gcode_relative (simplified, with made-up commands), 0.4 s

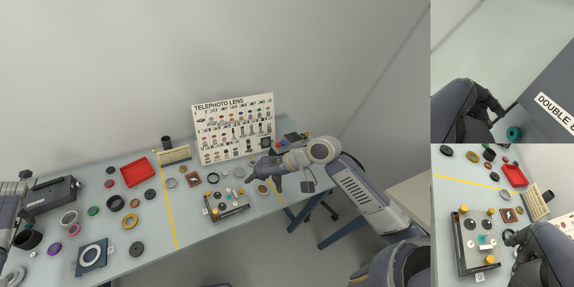R 416 -207 172, 0 0 -100, 42 91 0, 70, tips 15 -13 123, 15 102 125, 6 43 74, -10 40 66, -21 39 60. L 435 674 36, 0 0 -100, 12 -99 0, 25, tips 15 -19 124, 15 -75 125, 7 -44 75, -10 -40 66, -22 -39 60. Base. Camera 114 -8 702, 70 -8 -71, -11 -99 0

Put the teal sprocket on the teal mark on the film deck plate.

T1 G91 G1 X0.0 Y0.0 Z0.0 A0.0 B0.0 C0.0 S70.6
T2 G91 G1 X-1.2 Y0.0 Z-16.5 A0.0 B0.0 C0.0 S12.8
T2 M100 (thumb) 0.1 -6.4 0.0
T2 M100 (index) 0.1 6.6 0.0
